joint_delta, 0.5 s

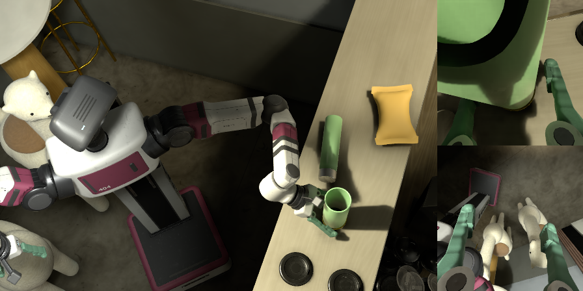R joints 16 140 109 -37 90 -163, 270 -287 236, 0 0 -100, 0 -100 0, 100. L joints 10 78 110 -150 84 -110, 456 520 35, 54 63 -56, 77 -64 1, 97. Torso joints 872. Camera 821 211 1493, -44 6 -90, 40 91 -13

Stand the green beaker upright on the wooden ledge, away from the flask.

R502497500498502502500 L496543562534541549503
